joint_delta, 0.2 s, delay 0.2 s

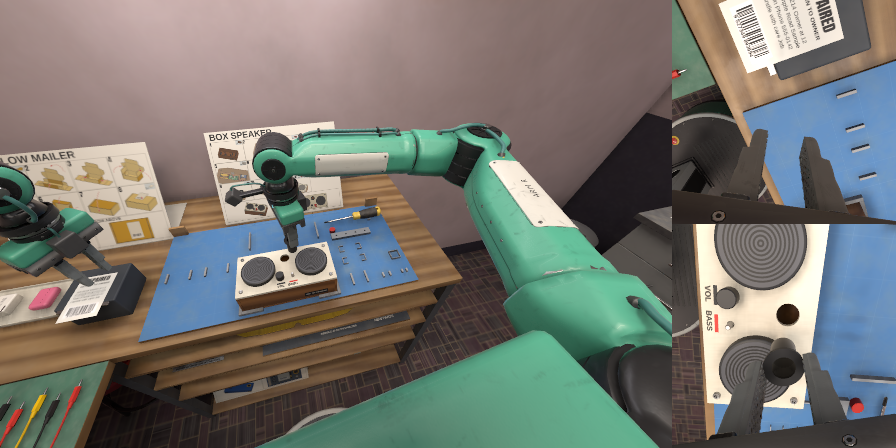R joints 92 25 -89 105 92 -92 -21, 533 -43 158, 0 0 -100, 98 18 0, 30. L joints 121 60 -121 110 -77 81 100, 537 344 182, -1 0 -100, 82 -57 0, 27. Torso joints 581. Base. Camera 133 -24 575, 68 -23 -70, -32 -95 0

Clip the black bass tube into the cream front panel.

R481467492478478514511470 L500500500500500500500500 B500500500
